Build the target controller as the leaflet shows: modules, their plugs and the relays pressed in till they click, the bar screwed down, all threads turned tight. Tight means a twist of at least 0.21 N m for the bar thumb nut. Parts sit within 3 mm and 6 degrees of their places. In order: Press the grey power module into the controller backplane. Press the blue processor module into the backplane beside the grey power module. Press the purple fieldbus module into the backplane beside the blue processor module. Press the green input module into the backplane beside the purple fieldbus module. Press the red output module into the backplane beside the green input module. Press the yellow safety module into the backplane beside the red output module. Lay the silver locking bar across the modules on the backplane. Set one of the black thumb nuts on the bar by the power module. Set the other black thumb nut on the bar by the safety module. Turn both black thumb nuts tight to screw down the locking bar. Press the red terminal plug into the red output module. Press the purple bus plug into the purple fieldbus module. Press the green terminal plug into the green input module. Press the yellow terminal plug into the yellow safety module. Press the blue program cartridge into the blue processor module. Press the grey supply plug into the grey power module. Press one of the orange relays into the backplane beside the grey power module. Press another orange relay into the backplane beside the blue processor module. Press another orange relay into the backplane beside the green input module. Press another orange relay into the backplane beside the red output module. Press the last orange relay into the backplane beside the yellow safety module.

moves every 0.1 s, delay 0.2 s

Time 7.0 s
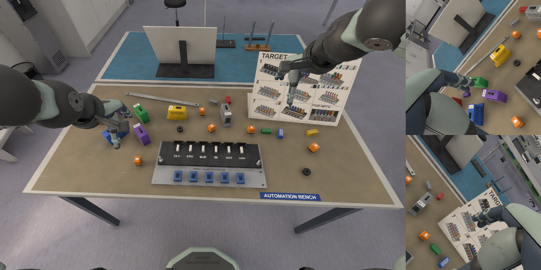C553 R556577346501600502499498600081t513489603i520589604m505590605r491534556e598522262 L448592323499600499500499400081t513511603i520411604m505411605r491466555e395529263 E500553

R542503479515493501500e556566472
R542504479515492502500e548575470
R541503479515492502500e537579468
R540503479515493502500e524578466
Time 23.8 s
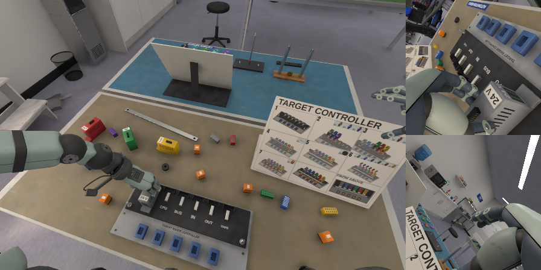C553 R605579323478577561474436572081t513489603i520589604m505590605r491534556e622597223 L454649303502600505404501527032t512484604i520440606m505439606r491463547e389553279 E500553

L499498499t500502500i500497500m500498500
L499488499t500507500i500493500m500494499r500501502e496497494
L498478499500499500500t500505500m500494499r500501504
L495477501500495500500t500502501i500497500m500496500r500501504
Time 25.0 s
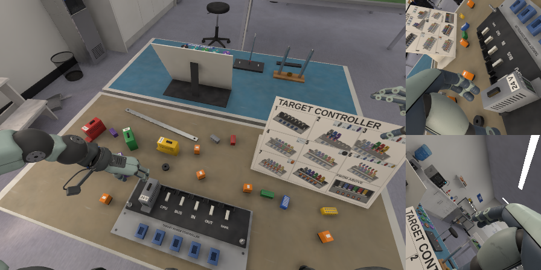C553 R605580323478577560474436572081t513489603i520589604m505590605r491534556e622597223 L442636310500600504402501482054t512494605i520427606m506427605r491466556e379555260 E500553

L480500511500481500500
L480500510500481500500
L480499510500481500500
L480499510500481500500
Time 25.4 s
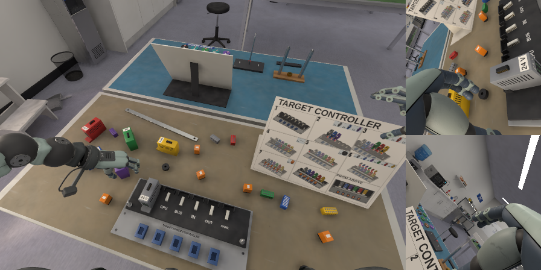C553 R605580323478577560474436572081t513489603i520589604m505590605r491534556e622597223 L435636314499600504409500459055t512495605i520427606m505427605r491466556e375560253 E500553

L479500511499480500500
L480500511499480500500
L480499510500481500500
L480499510500481499500
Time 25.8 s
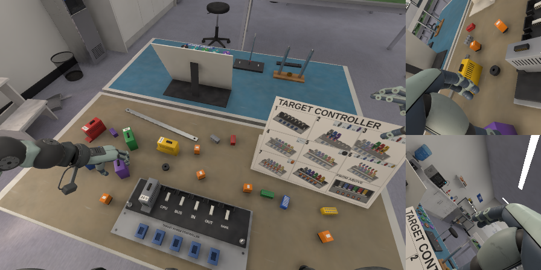C553 R605580323478577560474436572081t513489603i520589604m505590605r491534556e622597223 L426636320498600502426500432055t512495605i520427606m505427605r491466556e374565249 E500553

L480500510500481499500
L479500511500480500500
L479499511500480500500
L480499510500481500500
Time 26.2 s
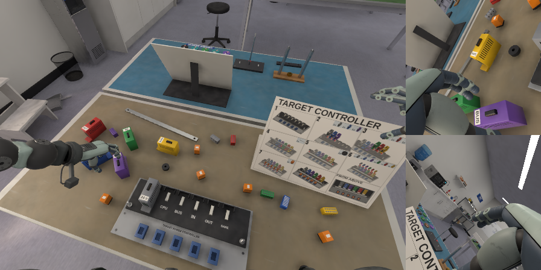C553 R605579323478577560474436572081t513489603i520589604m505590605r491534556e622597223 L419636324498600502445500417055t512495605i520427606m505427605r491466556e373569246 E500553

L480499510500481500500
L480499510500481500500
L481499510500481499500e502494507
L481500511500481499500e502491507
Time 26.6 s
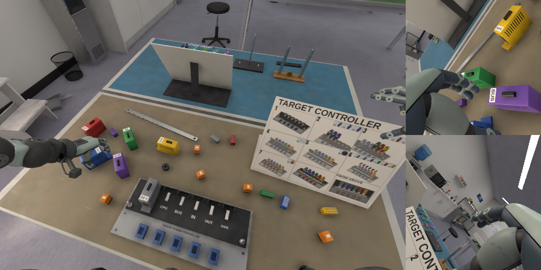C553 R605580323478577560474436572081t513489603i520589604m505590605r491534556e622597223 L410636329498600501470500405055t512495605i520427606m505427605r491466556e373568246 E500553

L480500511500480500500e503489510
L480499510500480500500
L480499510500480500500
L481500510500481499500
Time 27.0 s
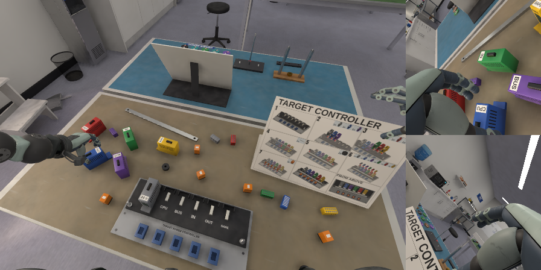C553 R605579323478577560474436572081t513489603i520589604m505590605r491534556e622597223 L402636334499600500498500400055t512495605i520427606m505427605r491466556e374564250 E500553

L481501510500481499500
L483503509500481500500
L484504508500481500500
L487506507500480500500
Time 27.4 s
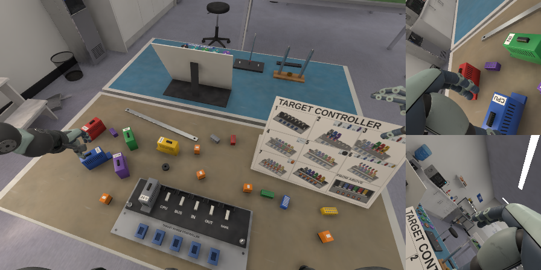C553 R605579323478577560474436572081t513489603i520589604m505590605r491534556e622597223 L394637338499600500526500403055t512495605i520427606m505427605r491466556e377558256 E500553

L489507505501480500500
L493508503501481499500
L495509502500482499500
L497510500500487500500
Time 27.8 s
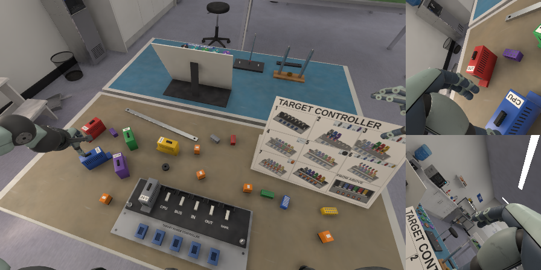C553 R605579323478577560474436572081t513489603i520589604m505590605r491534556e622597223 L390640341500600500554500416055t512495605i520427606m505427605r491466556e381555265 E500553

L499509499500492500500
L500506499
hold
hold
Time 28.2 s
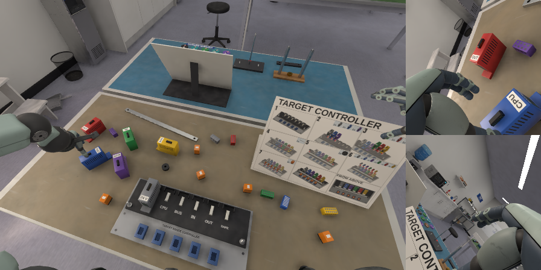C553 R605579323478577560474436572081t513489603i520589604m505590605r491534556e622597223 L389644341500600500563500422055t512495605i520427606m505427605r491466556e384554270 E500553

hold
L502510499m500502500
L504521499t500497500i500504500m500505500
L503524499
L501520500m500505500
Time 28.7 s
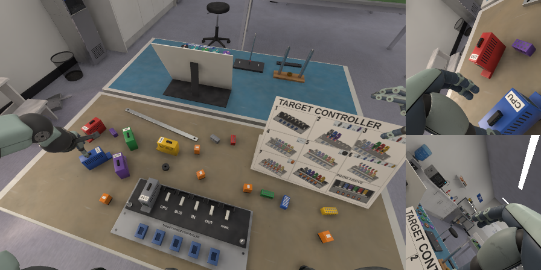C553 R605579323478577561474436572081t513489603i520589604m505590605r491534556e622597223 L390648341500600500563500422054t512495605i520428606m505428605r491466556e385556273 E500553

L500511499t500497500i500504500m500505500
Lt500497500i500504500m500505500
Lt500497500i500505500m500505500
Lt500496500i500505500m500505500
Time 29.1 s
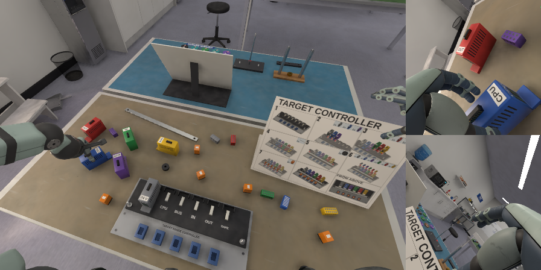C553 R605579323478577560474436572081t513489603i520589604m505590605r491534556e622597223 L390653341500600500563500422046t513491605i520432606m505434605r491466556e386558275 E500553

Li500506500m500505500
Lt500496500i500506500m500505500
Lt500495500i500506500m500500499
Lt500495500i500506500m500499500
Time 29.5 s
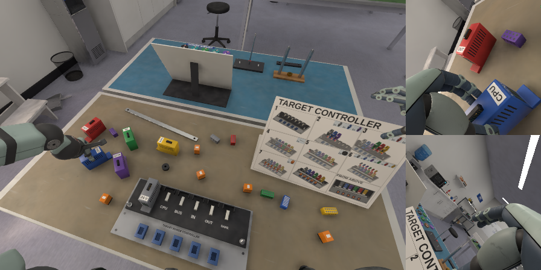C553 R605579323478577560474436572081t513489603i520589604m505590605r491534556e622597223 L390653341500600500563500422036t513488605i520439606m505439605r491466556e386558275 E500553

Lt500499500i500502500m500501500
Lt501491498i499506498m500506499r500500499
Lt501482496i499510497m500510497r500500497
Lt502476493i499512496m499511496
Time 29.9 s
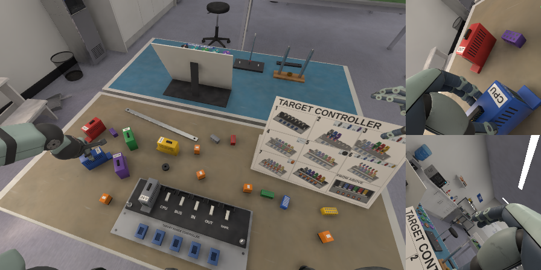C553 R605579323478577560474436572081t513489603i520589604m505590605r491534556e622597223 L390653341500600500563500422031t513485605i520442606m505441605r491466555e386558275 E500553

L500492499
L500478499t502476493i498513496m499511496r500500498
L500463499501503500500r500500498e493489483
L500453498500508500500t502477494r500500498e490488475
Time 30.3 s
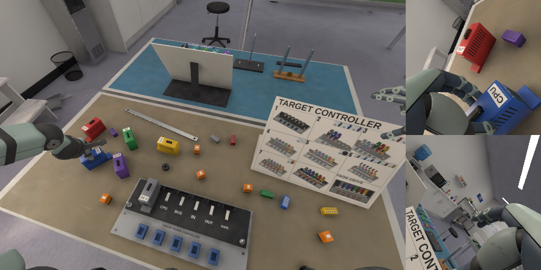C553 R605579323478577560474436572081t513489603i520589604m505590605r491534556e622597223 L391651341500600500563500422029t513483604i520443605m505442605r492466553e385556273 E500553

L500447498499513500500
L500446498499517500500r500500498
L500445499499520500500
L500446499499520500500
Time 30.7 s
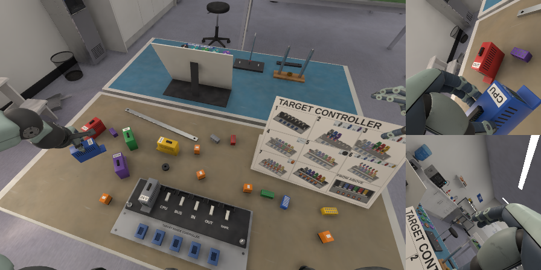C553 R605579323478577561474436572081t513489603i520589604m505590605r491534556e622597223 L391632341500600499552499414029t513484604i519443605m505442605r492466551e381551262 E500553

L500446499499519500500r500499498
L500446498499519500500
L501444498499520500500e502490493
L503445497498520500500e504490499
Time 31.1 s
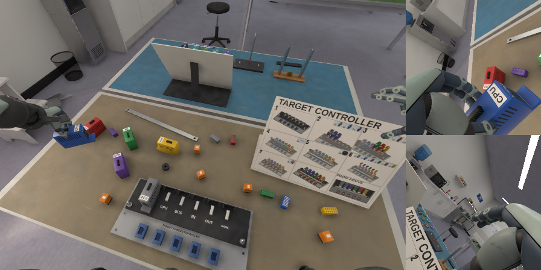C553 R605579323478577560474436572081t513489603i520589604m505590605r491534556e622597223 L391607341500600498522498403029t513484604i519443605m505442605r491465548e379547253 E500553

L510449494498520500500r500499499
L521456488499520500500
L533468481499520500500
L542482476499519501500
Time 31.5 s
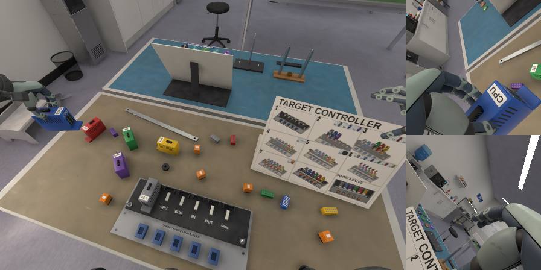C553 R605579323478577560474436572081t513489603i520589604m505590605r491534556e622597223 L395587339499600496494495400029t513484604i519443605m505442605r491464547e381542252 E500553

L546494474498519501500e497504497
L548498474499520500500e496507499
L546500474498519500500e498504500
L547500474498519500500e499502502
